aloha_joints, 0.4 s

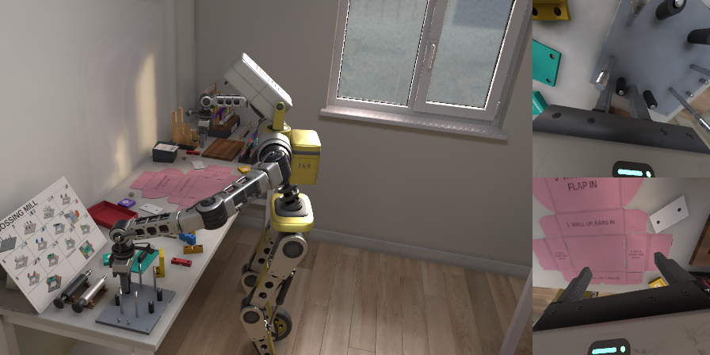R joints -45 89 45 99 94 -88 10, 364 -477 193, 4 9 -99, -2 -100 -9, 110. L joints 71 48 -84 51 86 -75 3, 530 435 44, 0 0 -100, 0 100 0, 28. Torso joints 446. Base. Camera 160 1677 1072, -5 -90 -44, -100 2 6
[1.231, 0.839, -1.475, 0.893, 1.493, -1.306, 0.054, 0.25, -0.781, 1.558, 0.792, 1.731, 1.649, -1.527, 0.176, 1.00, 0.446, 0.000, 0.000, 0.000]

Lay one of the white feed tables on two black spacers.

[1.223, 0.833, -1.470, 0.884, 1.490, -1.301, 0.051, 0.25, -0.434, 1.524, 0.417, 1.590, 1.632, -1.489, 0.023, 1.00, 0.449, 0.000, 0.000, 0.000]
